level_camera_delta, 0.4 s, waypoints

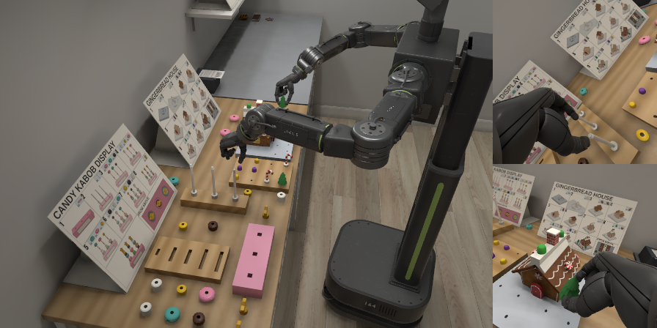R 135 824 1449, -9 88 -46, -98 0 18, 9, tips 13 24 104, 13 55 105, 5 38 53, -8 35 47, -18 35 43. L -46 768 1012, 0 100 0, 89 0 -45, 17, tips 13 -18 105, 13 -61 105, 5 -36 62, -8 -34 56, -18 -33 50. Base. Camera 969, -1 62 79, 100 1 0

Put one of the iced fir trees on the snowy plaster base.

R504578517500503500491t502516495i502485495m500500500r500499500l500500500 L500500500500500500499t500500500i500500500m500500500r500500500l500500500 B500500500
